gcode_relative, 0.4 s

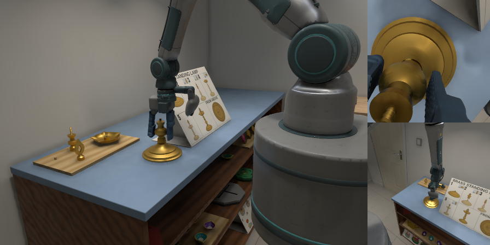R 540 -2 75, 0 0 -100, -91 -41 0, 56. Base. Camera -176 711 439, 64 -71 -30, -75 -66 -3

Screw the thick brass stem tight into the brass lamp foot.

G91 G1 X14.3 Y-9.2 Z-0.6 A0.0 B0.0 C36.8 S55.7
